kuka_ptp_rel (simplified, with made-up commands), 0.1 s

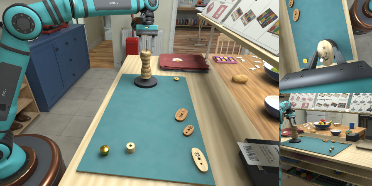R joints -26 23 66 -19 102 -57, 797 277 202, -6 -37 -93, -99 16 0, 49. Camera 717 -580 461, 5 85 -52, 100 -5 0

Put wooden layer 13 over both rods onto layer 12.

GRIP(60.2)
